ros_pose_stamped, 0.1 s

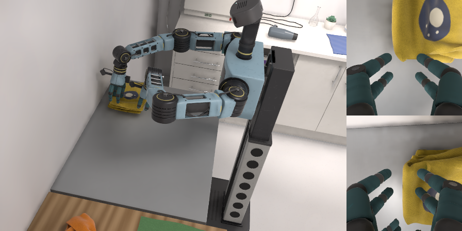R 601 31 96, 7 17 -98, 0 -99 -17, 41, tips 19 -28 131, 19 29 131, -19 28 131, -19 -28 131. L 463 28 92, 22 -27 -94, 1 -96 28, 40, tips 18 28 131, 19 -28 131, -19 -28 131, -19 28 131. Base. Camera 184 1342 1152, 8 -76 -64, -98 -18 10
right_pose: {position: {x: 0.6007, y: 0.0305, z: 0.0963}, orientation: {x: -0.996, y: 0.002, z: -0.035, w: 0.086}}
right_gripper: {position: 0.0407}
right_thumb: {thumb_x: 0.0187, thumb_y: -0.0282, thumb_z: 0.1310}
right_index: {index_x: 0.0186, index_y: 0.0286, index_z: 0.1313}
right_middle: {middle_x: -0.0186, middle_y: 0.0276, middle_z: 0.1313}
right_ring: {ring_x: -0.0186, ring_y: -0.0280, ring_z: 0.1313}
left_pose: {position: {x: 0.4635, y: 0.0277, z: 0.0923}, orientation: {x: 0.984, y: 0.021, z: 0.109, w: 0.138}}
left_gripper: {position: 0.0396}
left_thumb: {thumb_x: 0.0183, thumb_y: 0.0278, thumb_z: 0.1314}
left_index: {index_x: 0.0186, index_y: -0.0280, index_z: 0.1313}
left_middle: {middle_x: -0.0186, middle_y: -0.0280, middle_z: 0.1310}
left_ring: {ring_x: -0.0186, ring_y: 0.0281, ring_z: 0.1311}
base: {forward: 0.0000, left: 0.0000, turn_left: 0.000}

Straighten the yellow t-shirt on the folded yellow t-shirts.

right_pose: {position: {x: 0.6010, y: 0.0305, z: 0.1105}, orientation: {x: -0.995, y: 0.002, z: -0.046, w: 0.089}}
right_gripper: {position: 0.0403}
right_thumb: {thumb_x: 0.0187, thumb_y: -0.0277, thumb_z: 0.1311}
right_index: {index_x: 0.0186, index_y: 0.0282, index_z: 0.1312}
right_middle: {middle_x: -0.0186, middle_y: 0.0270, middle_z: 0.1313}
right_ring: {ring_x: -0.0186, ring_y: -0.0276, ring_z: 0.1313}
left_pose: {position: {x: 0.4640, y: 0.0277, z: 0.1068}, orientation: {x: 0.983, y: 0.019, z: 0.120, w: 0.141}}
left_gripper: {position: 0.0397}
left_thumb: {thumb_x: 0.0183, thumb_y: 0.0279, thumb_z: 0.1313}
left_index: {index_x: 0.0186, index_y: -0.0282, index_z: 0.1312}
left_middle: {middle_x: -0.0186, middle_y: -0.0283, middle_z: 0.1310}
left_ring: {ring_x: -0.0186, ring_y: 0.0282, ring_z: 0.1311}
base: {forward: -0.0001, left: 0.0000, turn_left: 0.000}
